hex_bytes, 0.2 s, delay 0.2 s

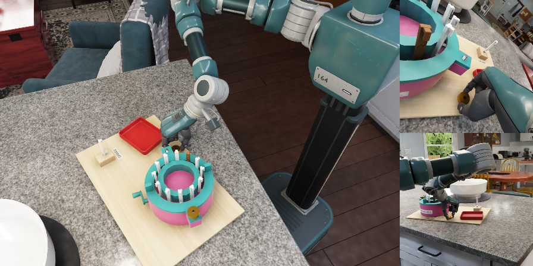R -77 696 553, -3 100 -4, -98 -4 -22, 11, tips 15 28 124, 15 64 125, 7 45 63, -10 44 55, -22 42 50. Base. Camera 721, 0 75 66, 100 1 0

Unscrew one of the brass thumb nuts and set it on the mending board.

800800800800800800E017F378C81A7F387581A800800800800800800800800800800800800
